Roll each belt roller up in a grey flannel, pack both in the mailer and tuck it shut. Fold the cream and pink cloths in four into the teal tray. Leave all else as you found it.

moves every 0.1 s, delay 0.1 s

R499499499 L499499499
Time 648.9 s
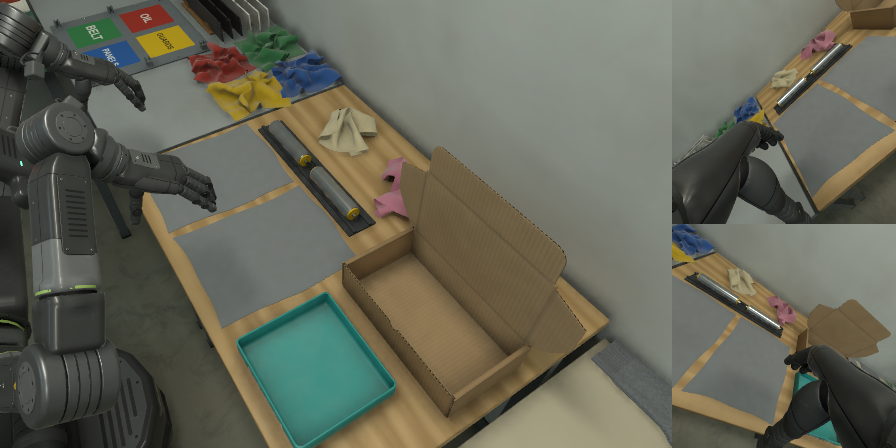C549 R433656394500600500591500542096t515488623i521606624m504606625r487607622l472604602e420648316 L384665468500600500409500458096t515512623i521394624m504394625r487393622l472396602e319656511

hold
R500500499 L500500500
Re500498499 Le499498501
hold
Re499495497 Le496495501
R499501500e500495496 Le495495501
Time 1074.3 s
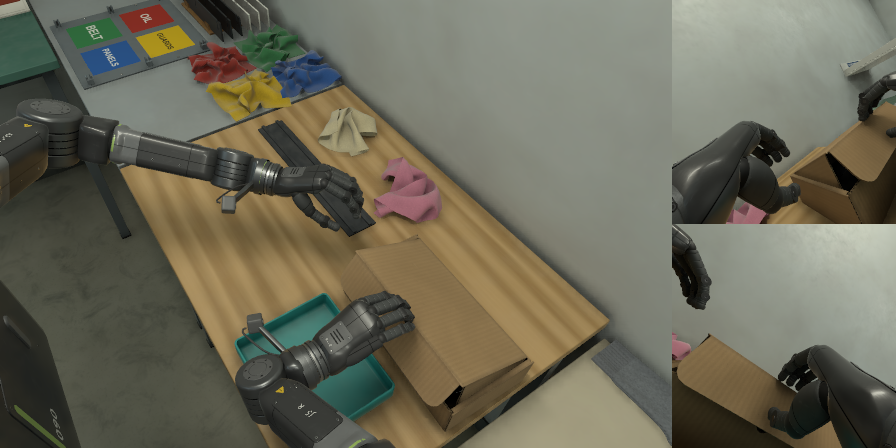C549 R521680356568560543551420531038t515521624i521573626m504574625r487574622l472576609e519634272 L504675405569567471430572500038t515480624i521427625m504427625r488426622l473424609e381639419

Rt500499501
hold
hold
hold
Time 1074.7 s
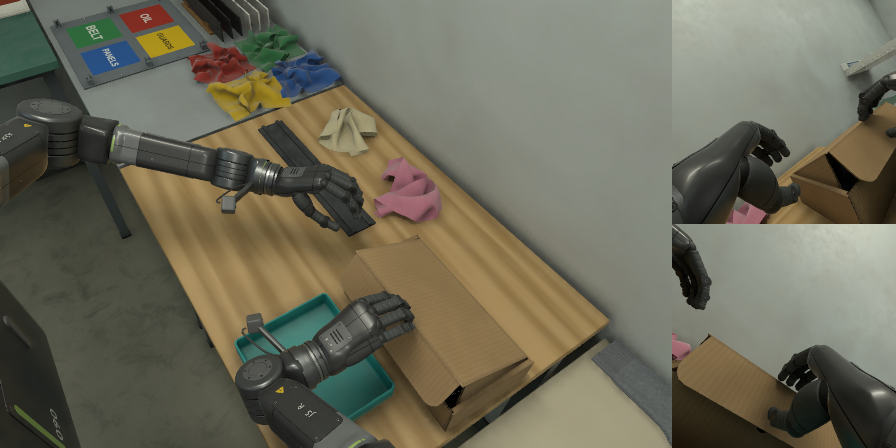C549 R521679356568560543551420531038t515521624i521573626m504574625r487574622l472576609e519634272 L504675405569567471430572500038t515480624i521427625m504427625r488426622l473424609e381639419

hold
hold
hold
hold
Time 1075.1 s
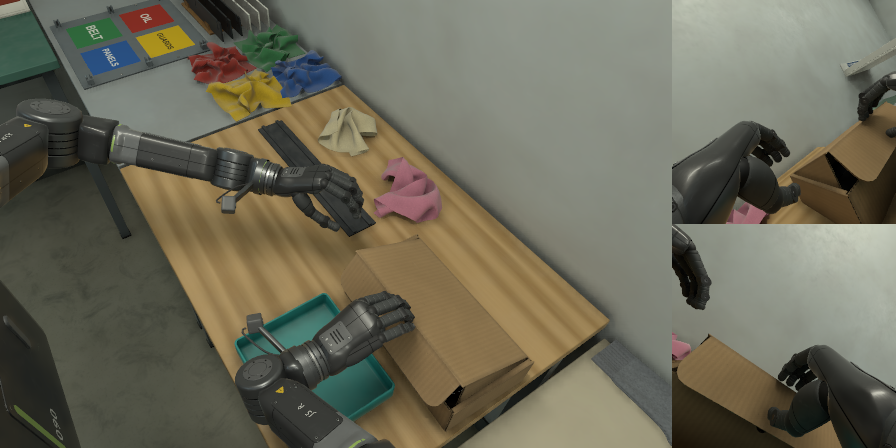C549 R521679356568560543551420531038t515521625i521573626m504574625r487574622l472576609e519634272 L504675405569567471430572500038t515480624i521427625m504427625r488426622l473424609e381639419

hold
hold
hold
hold
hold
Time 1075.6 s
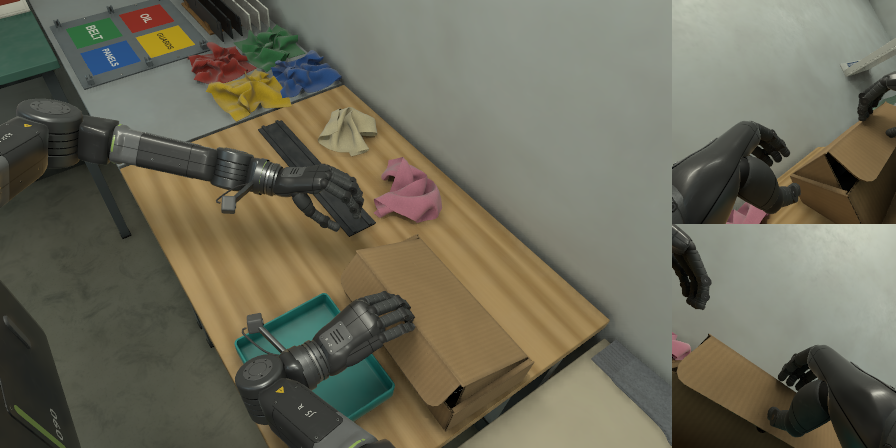C549 R521679356568560543551420531038t515521625i521573626m504574625r487574622l472576609e519634272 L504675405569567471430572500038t515480624i521427625m504427625r488426622l473424609e381639419

hold
hold
hold
hold
hold
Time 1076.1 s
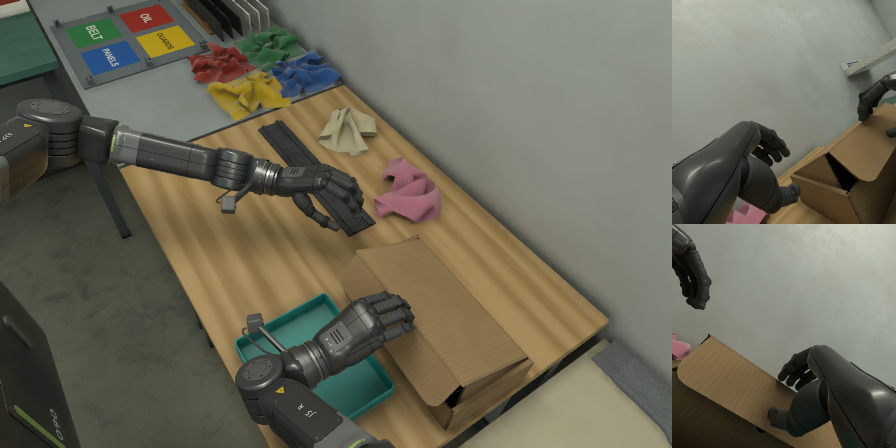C549 R521680356568560543551420531038t515521625i521573626m504574625r487574622l472576609e519634272 L504675405569567471430572500038t515480624i521427625m504427625r488426622l473424609e381639419

Rt500498500
hold
hold
hold
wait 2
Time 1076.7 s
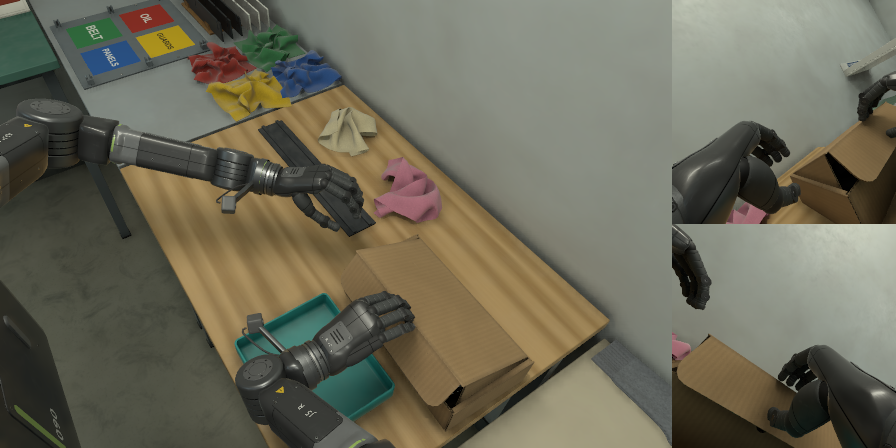C549 R521680356568560543551420531038t515520624i521573626m504574625r487574622l472576609e519634272 L504675405569567471430572500038t515480624i521427625m504427625r488426622l473424609e381639419

hold
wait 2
L501499498499498502500t500503500i500497500m500497500r500497500l500497500
L503500498498495504500
L504500498497493507500t500505500i500495500m500495500r500495500l500495500
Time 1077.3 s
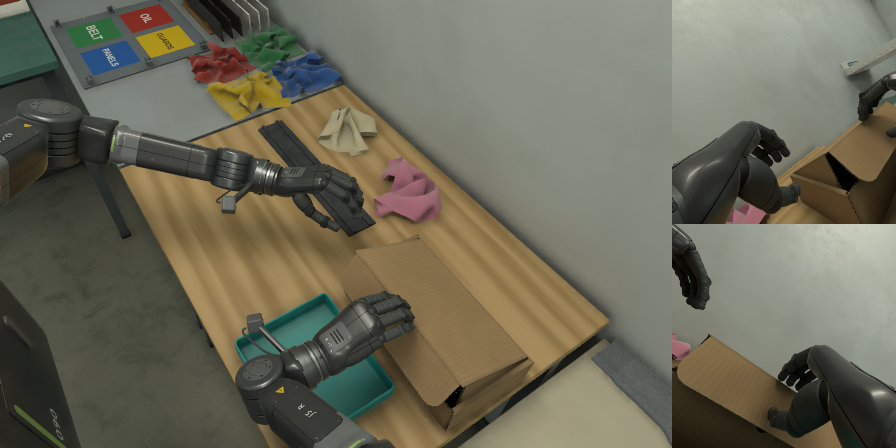C549 R521680356568560543551420531038t515520624i521573626m504574625r487574622l472576609e519634272 L504675405568568471429570498040t515481624i521425625m504425625r488425622l473423609e381639419

Rt500499500 L503501497496492509500t500503500i500498500m500498500r500498500l500498500
L504500497496491510500t500506500i500495500m500495500r500495500l500495500
L505501497495491511500t500502500i500498500m500498500r500498500l500498500
L506501498495491511500t500506500i500494500m500494500r500494500l500494500
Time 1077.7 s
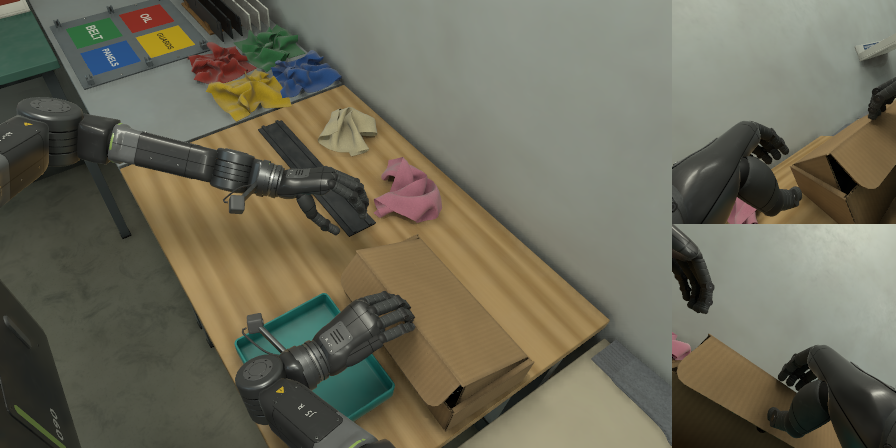C549 R521680356568560543551420531038t515520624i521573626m504574625r487574622l472576609e519634272 L506676404562574475422560485050t515486624i521421625m504421625r488420622l473417610e382637420

L506501498495492510500t500502500i500498500m500498500r500498500l500499500
L506501498495492510500t500506500i500494500m500494500r500494500l500495500
L506501498495493510500t500502500i500498500m500498500r500498500l500499500e514486504
L507501497495494510500t500506500i500494500m500494500r500494500l500498500e516487503
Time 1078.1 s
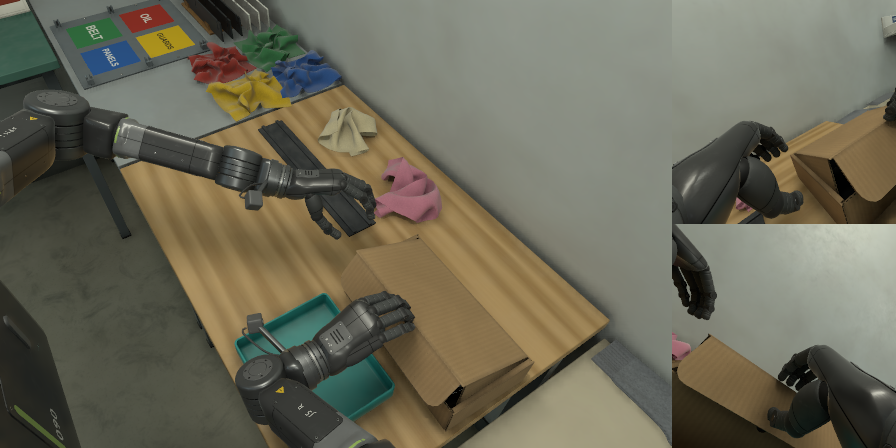C549 R521680356568560543551420531038t515520624i521573626m504574625r487574622l472576609e519634273 L508677404553581475416546471060t515490624i521416625m504416625r487415622l472412610e387633421

L508501497495494510500t500502500i500498500m500498500r500498500l500499500e517487502
L508502497494495510500t500506500i500495500m500495500r500495500l499493498
L508501497494495509500t500502500i500498500m500498500r500498500l500495499
L508502498494495509500t500506500i500495500m500495500r500495500l500494498
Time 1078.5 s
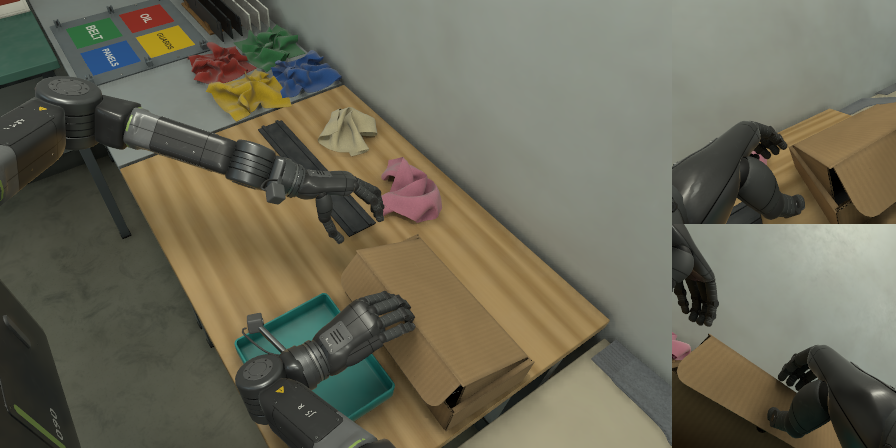C549 R521679356568560543551420531038t515520624i521573626m504574625r487574622l472576609e519634273 L511679403543586472413531461069t515495624i521411625m504411625r487411622l472410609e394628422

L508503496494495509500t500502500i500498500m500498500r500498500l500498499
L508503497495496508500t500505500i500495500m500495500r500495500l500496498
L508503496495496507500t500503500i500497500m500497500r500497500l500498499
L508504496496497506500t500504500i500496500m500496500r500496500l500497499
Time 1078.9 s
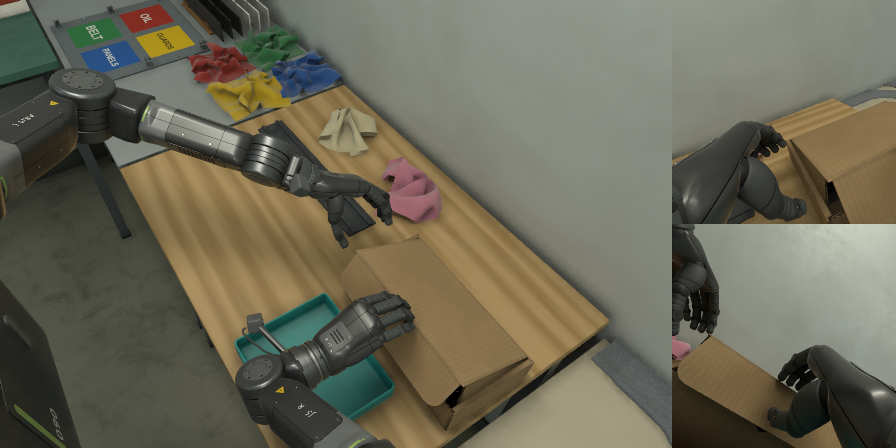C549 R521680356568560543551420531038t515520624i521573626m504574625r487574622l472576609e519634273 L514681402535588467413517453078t515500624i521407626m504407625r487406622l473406607e401626421

Rt500500501 L507505495496497506500l500499500
L507507494497497505500t500502500i500497500m500497500r500497500l500498499
L507508494497497505500t500502500m500497500r500497500l500498499
L507508493497498504500i500498500
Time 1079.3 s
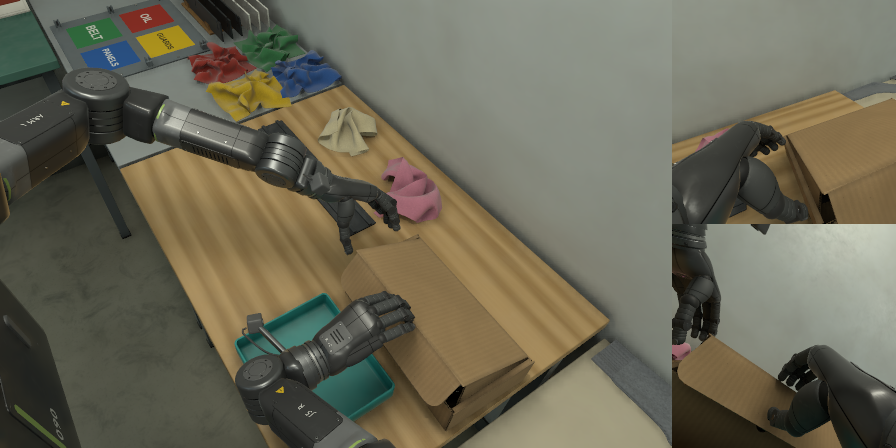C549 R521680356568560543551420531037t515521625i521573626m504574625r487574622l472576609e519634273 L517684400529588464415507448085t515503624i521403626m504403625r487403622l473404606e407626419

Rt500499500 L506507495497498504500t500502500i500498500m500498500r500498500l499497498
L504506496498498503500
L503504497499499502500
Rt499498499
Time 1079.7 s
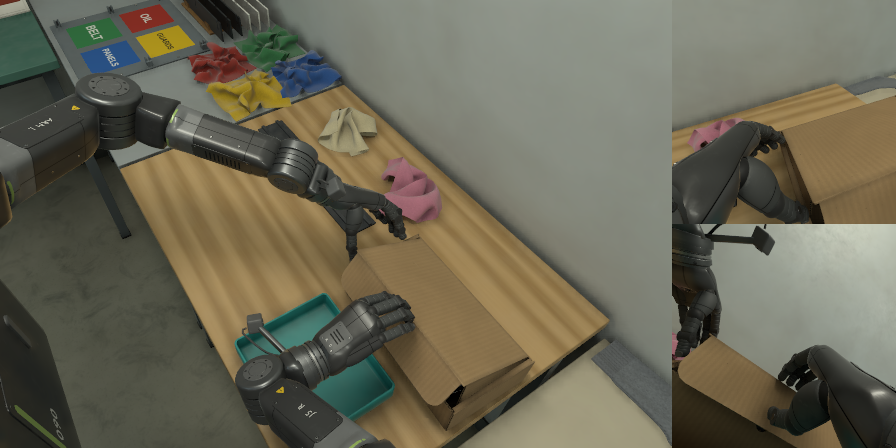C549 R521680356568560543551420531037t515521625i521573626m504574625r487574622l472576609e519634273 L519687399526588461416500446089t515505624i521400625m504401625r487400622l473404606e411627418

L500499498
hold
hold
hold
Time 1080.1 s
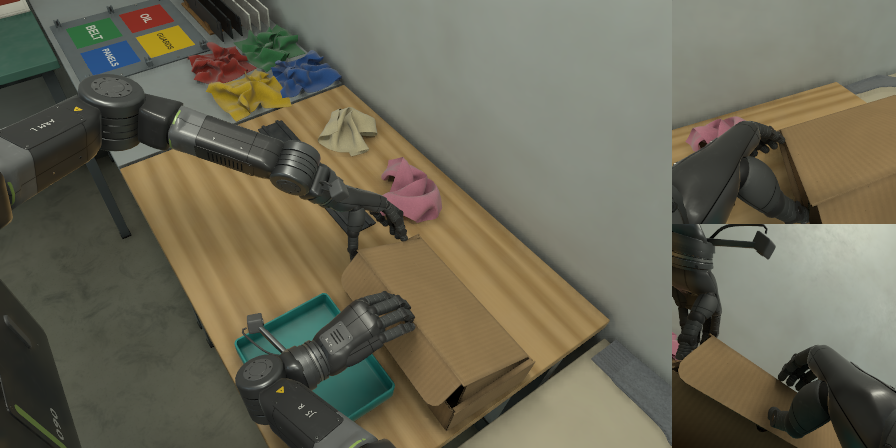C549 R521680356568560543551420531038t515520624i521573626m504574625r487574622l472576609e519634273 L520687398525588461416500446090t514505624i521400625m504401625r487400622l473404606e411627418

Li500501500
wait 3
Rt500499501
hold
hold
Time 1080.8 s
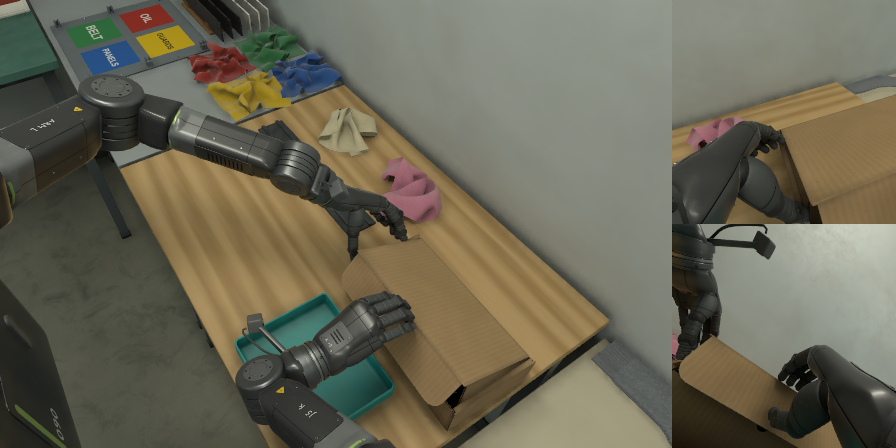C549 R521680356568560543551420531038t514521625i521573626m504574625r487574622l472576609e519634273 L520687398525588461416500446090t514505624i521401625m504401625r487400622l473404606e411627418

L500499499
Rt501498500
hold
hold
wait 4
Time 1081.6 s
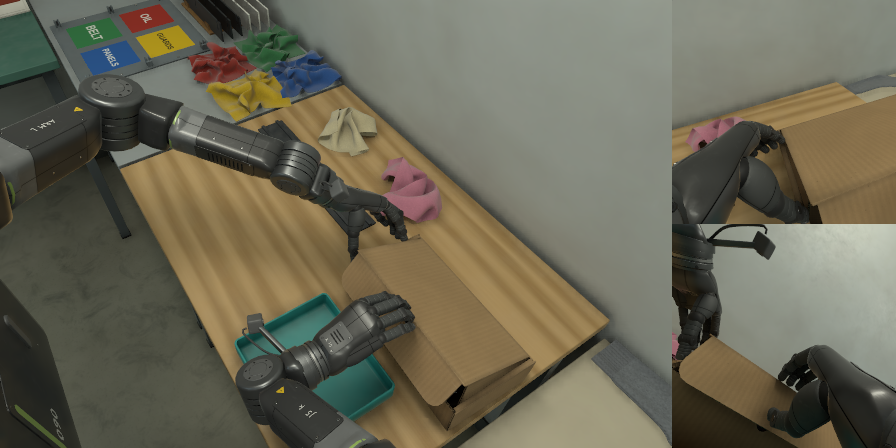C549 R521680356568560543551420531039t515520624i521573626m504574625r487574622l472576609e519634272 L520687398525588461416500446089t514505624i521401625m504401625r487400622l473404606e411627418

hold
hold
Rt500500501
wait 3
Rt500499499 L499501499500498501500
L499503499499497501500
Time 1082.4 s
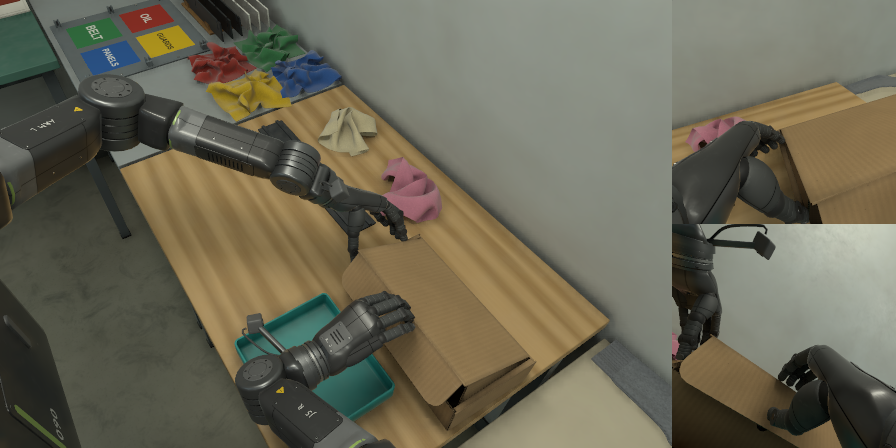C549 R521680356568560543551420531038t515520625i521573626m504574625r487574622l472576609e519634272 L520687398525588461416500446089t514505624i521401625m504401625r487400622l473404606e411627418

L499504499499497500500
L500504499500498500500
L500502499
L500500499500499500500t501500500
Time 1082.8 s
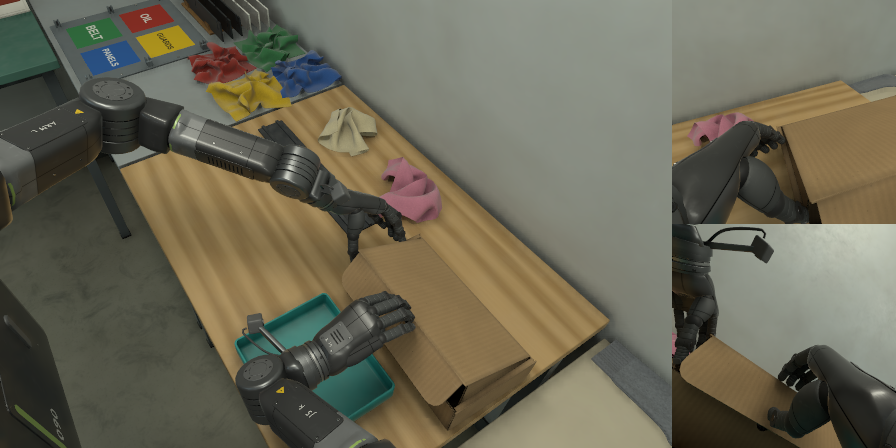C549 R521680356568560543551420531038t515520624i521573626m504574625r487574622l472576609e519634273 L520689399526588461418499443090t514506624i521401625m504401625r487400622l473404606e411628417

hold
hold
hold
Rt501500500
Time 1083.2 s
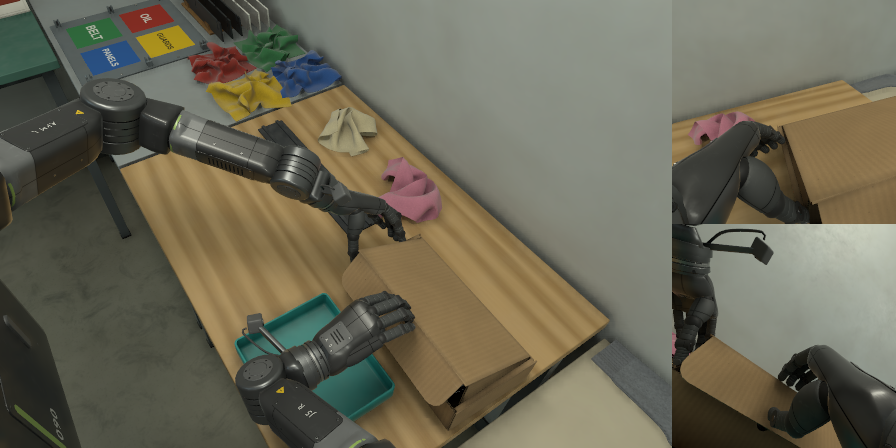C549 R521680356568560543551420531038t515520624i521573626m504574625r487574622l472576609e519634273 L520689399526588461418498442090t515506624i521401625m504401625r487400622l473404606e411628417

L500500498
L500503498
L500505498
L499507498
L499507498
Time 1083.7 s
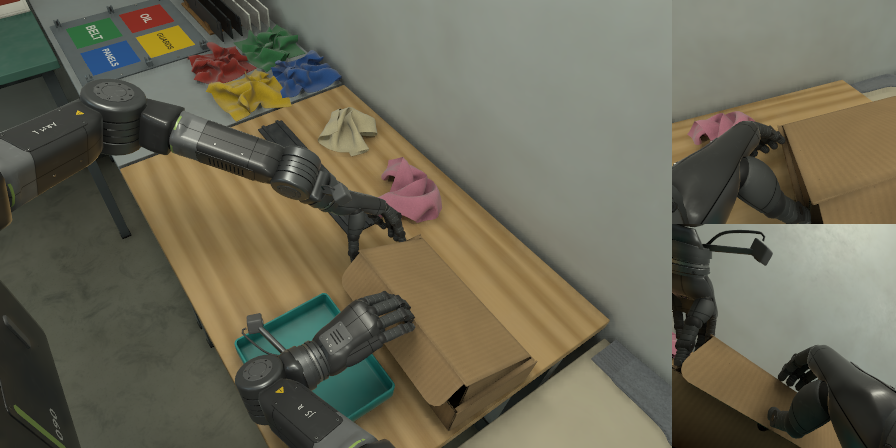C549 R521679356568559543551420531038t515520624i521573626m504574625r487574622l472576609e519634273 L520690399526588460418498442091t517507624i521401625m504401625r487400622l473404606e411629417

L499508498
Rt500499501 L499508497t497498501
L499509497t497497501
Lt496497501
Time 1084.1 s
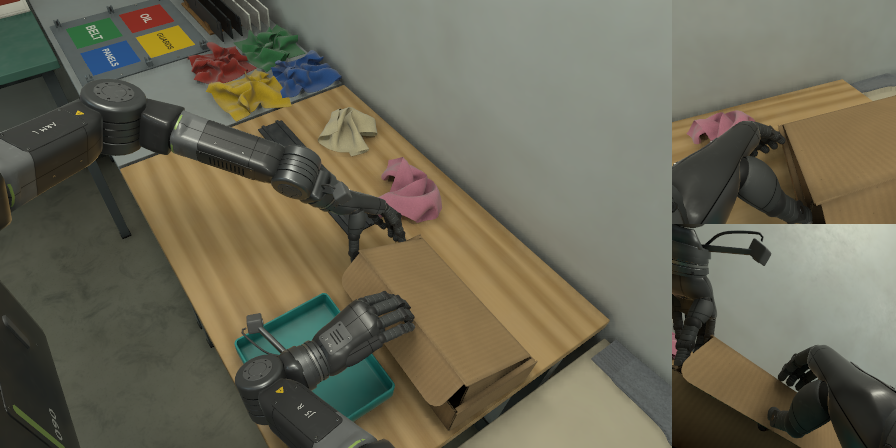C549 R521680356568560543551420531038t515520625i521573626m504574625r487574622l472576609e519634273 L520690399526588460418497442091t518507625i521401625m504401625r487400622l473404606e412629417

L499509496i500499500
L499510496t495496500
Rt501500500 Lt496498500i500501500
Lt497494501i500503500m500502500
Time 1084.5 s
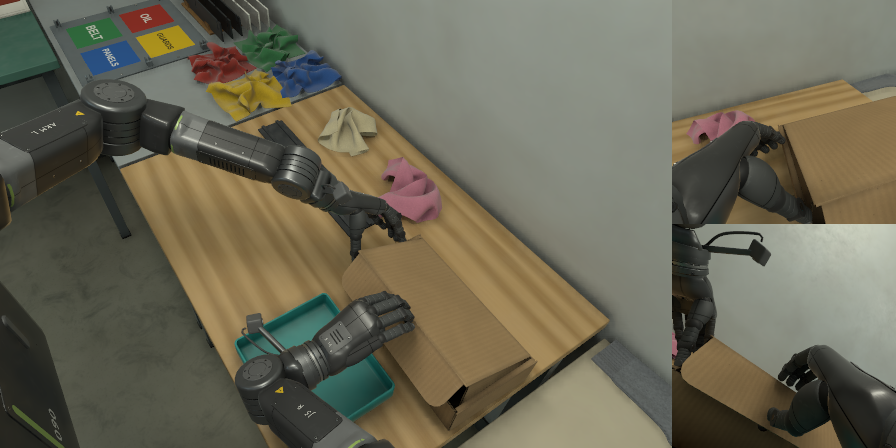C549 R521679356568559543551420531038t515520625i521573626m504574625r487574622l472576609e519634273 L520690399526588460418497442091t518507624i521401626m504401625r487400622l473404606e412629417

Lt497491502i500504501
Lt497493502i500503501
Lt497494501i500502501
Rt500500499
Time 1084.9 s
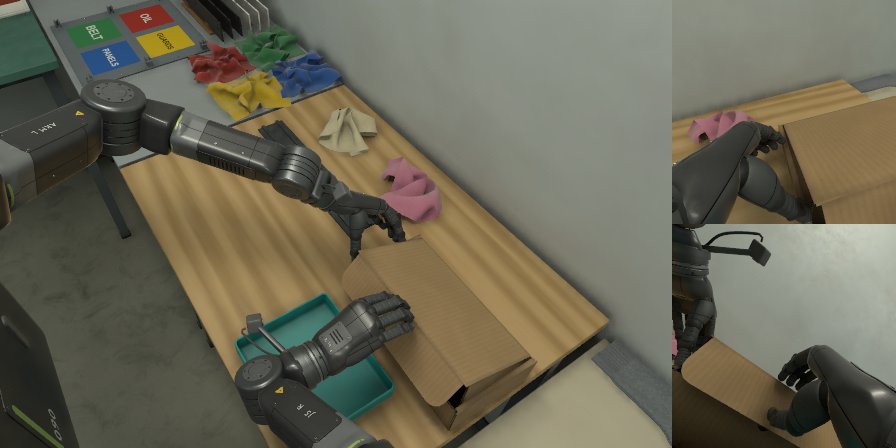C549 R521679356568559543551420531038t515520625i521573626m504574625r487574622l472576609e519634273 L520690399526588460418498442089t518506625i521402626m504403625r487400622l473404606e412629417

Lt497493501i499503500
L499510497
Lt497492502i499503501
Lt497492502
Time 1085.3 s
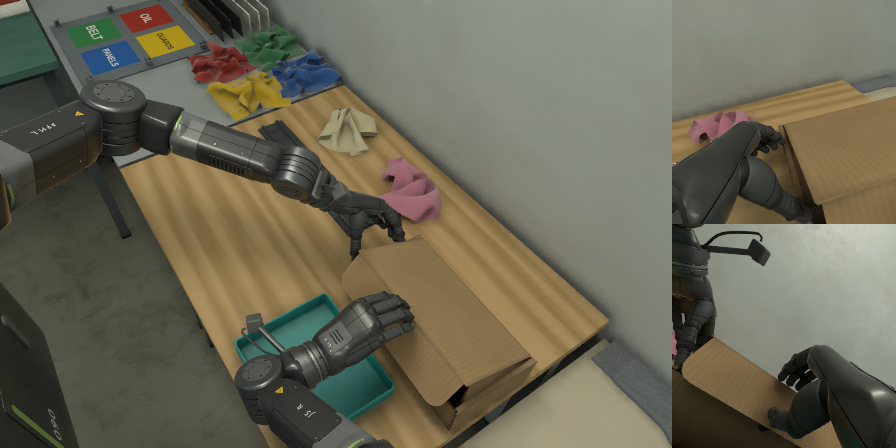C549 R521679356568559543551420531038t515521624i521573626m504574625r487574622l472576609e519634273 L520690399526588460418498442089t518507625i521403626m504403625r487400622l473404606e411629417

Lt497493501i500501500
Lt497494501
Rt500497501i500502500m500502500r500502500l500502500 Lt497492501i500502500
R502499500499500501500 Lt497493501
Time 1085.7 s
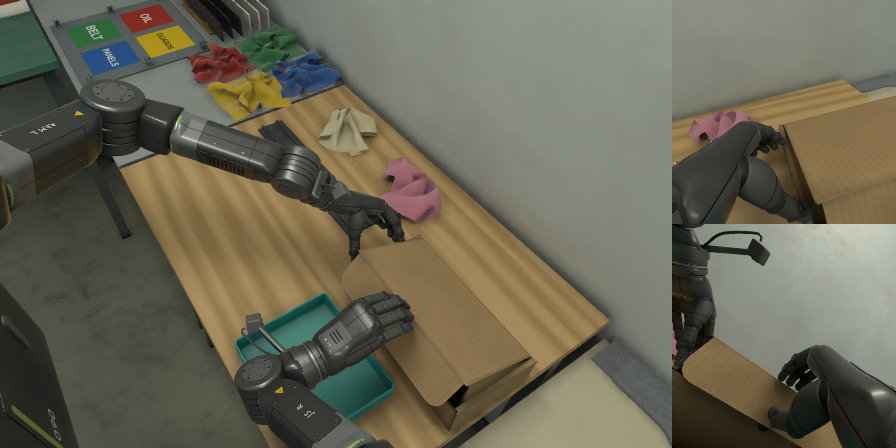C549 R521679356568559543551420531038t515521624i521573626m504574625r487574622l472576609e519634273 L520690399526588460418497442089t518507625i521403626m504403625r487400622l473404606e412629417

R504499501498501503500t500496501i500503500m500502500r500503500l500503500 Lt497495501i500501500m500499500
R506499502497501505500t501494500i500503500m500503500r500503500l500503500 Lt497496501i500500501
R507498502496500506500t501496500i500502500m500501500r500502500l500502500 Lt497497501i500499500
R507498502496500506500t501493500i500504500m500504500r500504500l500504500
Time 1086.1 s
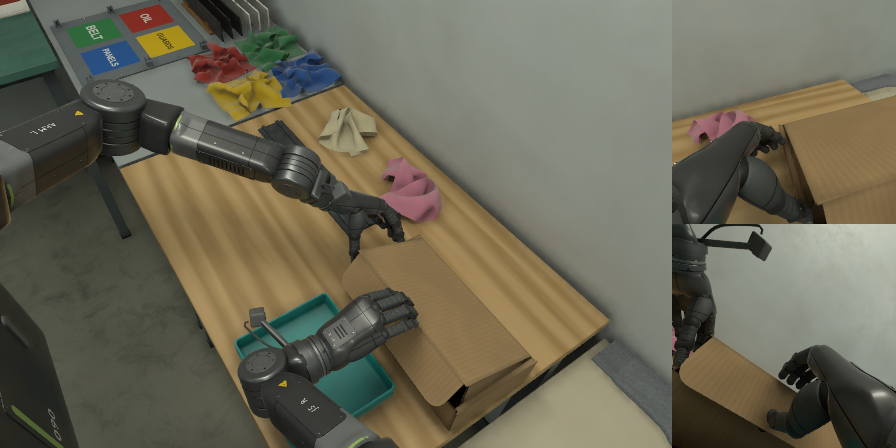C549 R522679357564565540556424535046t515516624i521577626m504577625r487577622l472579609e520632272 L519690399526588460418498442090t519507625i521403626m504402625r487400622l473403606e411629417

R507498503496500506500i500502500m500502500r500502500l500502500 Lt496495501i500501500
R506498503497500505500t500493500i500504500m500505500r500504500l500504500 Lt497491501i500503500m500501500
R505498502498500503500t500496500i500502500m500502500r500502500l500502500 Lt497490501
R505499502499500502500
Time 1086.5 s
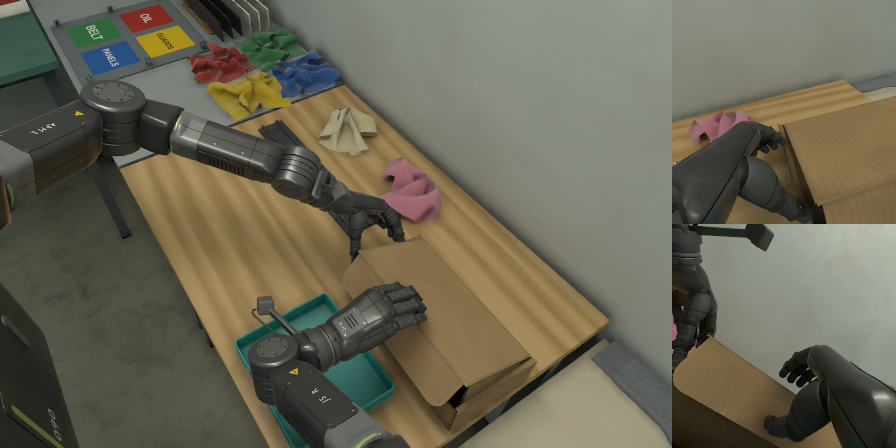C549 R524679358559572537561430538057t515509624i521581626m504581625r487581622l472584609e521630270 L519690399526588460418498442089t519507624i521403626m504402625r487400622l473403606e411629417

R505500501t500502500i500499500m500499500r500499500l500499500 Lt497492501i500502500
R504500501t500506500i500498500 Lt497494501i500501500
R504499501500500500500t501512500i500495500m500498500r500498500l500498500 Lt496495501m500499500
R504499501t501520498i500492499m500496499 Lt496496501i499500500
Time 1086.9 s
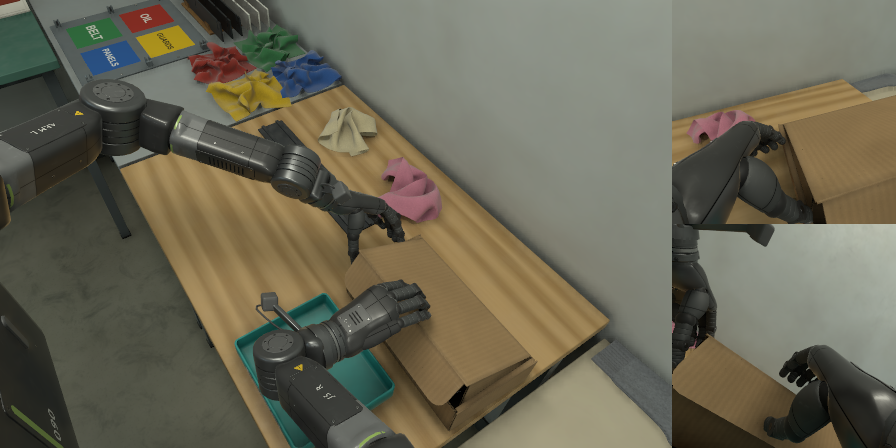C549 R525679359558573536562431539053t515511624i521579626m504580625r487580622l472582609e521629270 L519690399526588460418497442089t519507624i521403625m504403625r487400622l473403606e412629417

R504499501t502522497i500490499m500494499r500498500l500498500
R504499501t500499500i500502500m500499500r500499500 Lt497497500i500499500m500499500
R504500501r500499500
R504500501501500499500t499490501i500505500m500502501r500499500l500499500
